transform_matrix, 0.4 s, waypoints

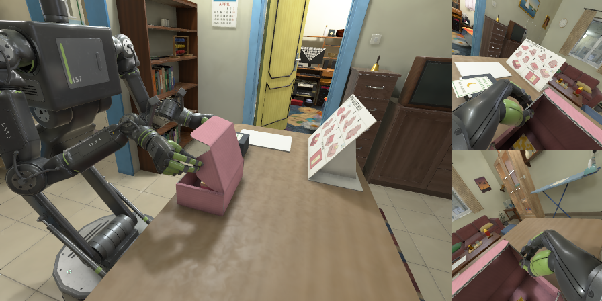R 532 -112 926, 81 37 -46, 44 -89 7, 0, tips 17 39 124, 25 55 126, 6 52 125, -10 43 56, -22 42 51. L 536 106 924, 80 -37 -47, -46 -89 -8, 1, tips 17 -39 124, 25 -56 126, 7 -53 126, -10 -43 56, -22 -42 51. Base. Camera 762 -591 1240, -26 85 -45, 95 32 5
right matrix: 0.385 0.444 0.809 0.532 0.261 -0.893 0.366 -0.112 0.885 0.071 -0.460 0.926; gripper: 0.000; thumb: 0.017 0.039 0.124; index: 0.025 0.055 0.126; middle: 0.006 0.052 0.125; ring: -0.010 0.043 0.056; little: -0.022 0.042 0.051
left matrix: 0.384 -0.457 0.802 0.536 -0.274 -0.886 -0.374 0.106 0.882 -0.076 -0.465 0.924; gripper: 0.001; thumb: 0.017 -0.039 0.124; index: 0.025 -0.056 0.126; middle: 0.007 -0.053 0.126; ring: -0.010 -0.043 0.056; little: -0.022 -0.042 0.051
base: 0.000 0.000 0.000

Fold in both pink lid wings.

right matrix: 0.223 0.484 0.846 0.512 0.295 -0.861 0.414 -0.110 0.929 0.158 -0.335 0.876; thumb: 0.016 0.059 0.116; index: 0.021 0.043 0.121; middle: 0.006 0.046 0.122; little: -0.021 0.041 0.052
left matrix: 0.230 -0.501 0.834 0.513 -0.305 -0.851 -0.427 0.103 0.924 -0.156 -0.349 0.873; gripper: 0.000; thumb: 0.015 -0.055 0.117; index: 0.022 -0.044 0.121; middle: 0.005 -0.040 0.119
